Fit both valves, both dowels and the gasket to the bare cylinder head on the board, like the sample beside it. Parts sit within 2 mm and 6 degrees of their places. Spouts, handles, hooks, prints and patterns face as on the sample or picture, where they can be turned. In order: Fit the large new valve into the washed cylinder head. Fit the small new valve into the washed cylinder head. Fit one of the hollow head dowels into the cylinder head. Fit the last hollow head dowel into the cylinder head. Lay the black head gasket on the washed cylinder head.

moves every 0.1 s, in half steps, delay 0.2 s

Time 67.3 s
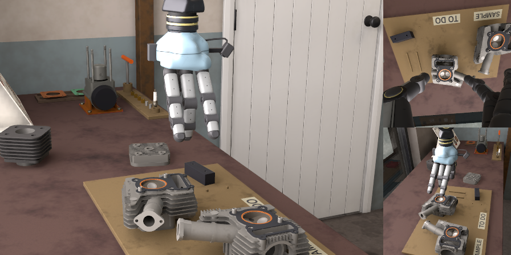C517 R497574525499600499523499403081t500447676i530624657m500551678r470621660e575448590

hold
hold
hold
hold
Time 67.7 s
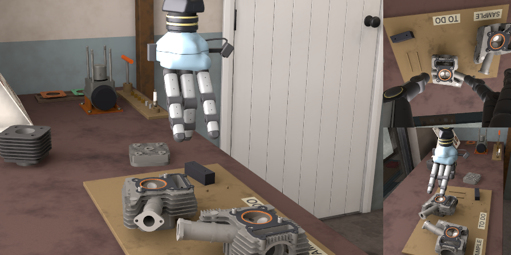C517 R497574525499600499523499403081t500447676i530624657m500551678r470621660e575448591

done
